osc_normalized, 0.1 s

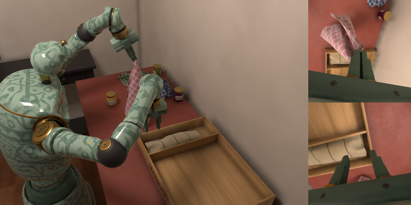R 503 -287 195, 1 -1 -100, -100 0 -1, 42. L 519 -6 379, 37 -1 -93, 93 -1 37, 2. Base. Camera 239 -1020 906, 28 75 -60, 93 -35 -1

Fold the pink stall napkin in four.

[0.000, 0.000, 0.000, 0.000, 0.000, 0.000, 0.23, 0.000, 0.000, 0.000, 0.000, 0.000, 0.000, 0.95, 0.000, 0.000, 0.000]
